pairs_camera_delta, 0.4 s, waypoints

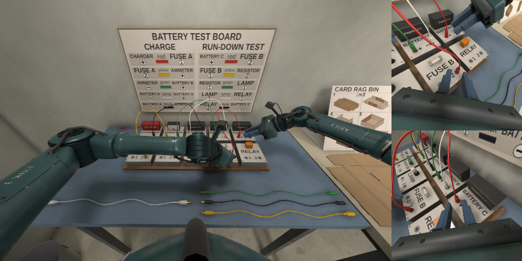R 239 12 608, -68 30 67, 44 -57 70, 24. L 125 91 505, 57 23 79, 63 49 -60, 24. Base. Head 0 38. Camera 469, 0 -79 -62

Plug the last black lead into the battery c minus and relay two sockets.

R: position x=+100 y=+7 z=-99 rotation rx=-6.2 ry=+10.8 rz=-23.2 | L: position x=-57 y=-28 z=-51 rotation rx=-8.6 ry=-7.3 rz=+24.1 | base forward=+0 left=+0 turn_left=+0.0 | head pan=+0.0 tilt=-0.1
